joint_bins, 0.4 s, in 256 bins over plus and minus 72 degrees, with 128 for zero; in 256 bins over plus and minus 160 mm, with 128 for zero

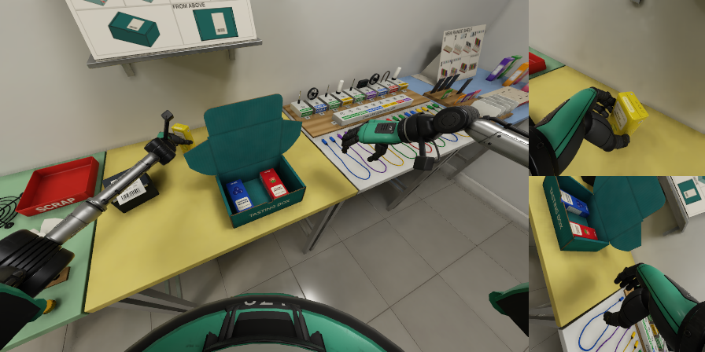R joints 40 74 -43 108 90 -47 -44, 499 -286 1012, 30 -8 -95, 48 87 8, 60, tips 15 10 124, 21 85 126, 4 84 125, -13 84 122, -27 87 109. L joints 34 39 -39 79 -2 -48 127, 670 326 928, 71 -32 -63, -41 -91 0, 53, tips 15 -12 125, 21 -80 125, 4 -80 125, -12 -76 122, -28 -78 109. Torso joints 341. Base. Head 0 48. Camera 96 0 1393, 64 0 -77, 0 -100 0

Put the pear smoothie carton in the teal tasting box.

128 128 128 128 128 128 128 159 128 128 128 128 128 128 128 128 128 128 128 128 128 128 128 128 134 131 139 135 121 124 97 128 125 128 128 132 127 128 132 128 128 131 128 128 131 128 128 128 128 128 128 128
